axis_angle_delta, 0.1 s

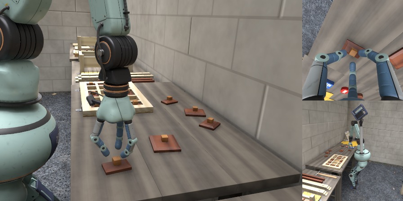R 221 -206 57, 0 0 -100, 99 14 0, 35, tips 0 -25 146, 22 13 146, -22 13 147. Base. Camera 125 -785 388, 29 90 -32, 96 -29 4

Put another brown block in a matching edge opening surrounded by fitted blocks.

position: 0.0 0.0 -1.9; gripper: 3.3; thumb: 0.0 0.1 0.0; index: -0.1 0.0 0.0; middle: 0.1 0.0 0.0
base: 0.0 0.0 0.0
